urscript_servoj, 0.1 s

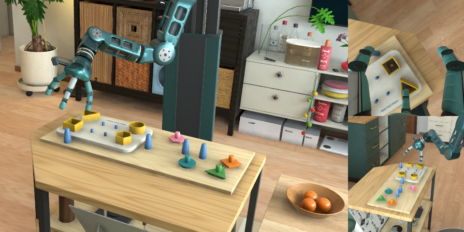R joints 59 13 99 43 -75 103, 397 -392 110, 27 -29 -92, -95 -23 -20, 148, tips 0 -84 153, 73 42 152, -73 42 152. Torso joints 702. Base. Camera 1721 159 647, -92 -12 -38, -16 98 7
servoj([1.0300, 0.2210, 1.7201, 0.7423, -1.3138, 1.8053])
rq_move(0)
set_thumb([0.000, -0.084, 0.153])
set_index([0.073, 0.042, 0.152])
set_middle([-0.073, 0.042, 0.152])
set_torso([0.702])
set_base([0.000, 0.000, 0.0000])

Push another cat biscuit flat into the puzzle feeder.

servoj([1.0485, 0.1930, 1.6991, 0.7479, -1.2873, 1.7653])
set_thumb([0.000, -0.085, 0.152])
set_base([0.000, 0.000, -0.0002])
